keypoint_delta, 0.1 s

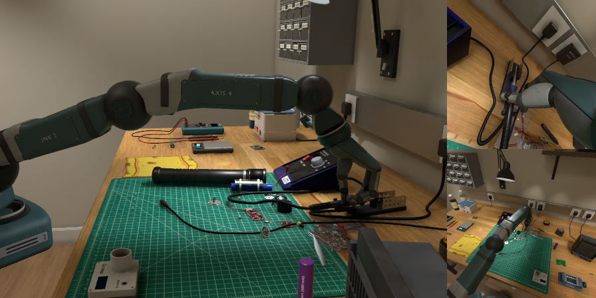R 260 322 823, -10 99 -2, 99 10 -5, 0, tips 52 40 121, 21 50 122, 6 38 108. Camera 359, 0 25 97, 100 0 0

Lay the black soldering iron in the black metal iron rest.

R500500500t505501498i500493497m500500500
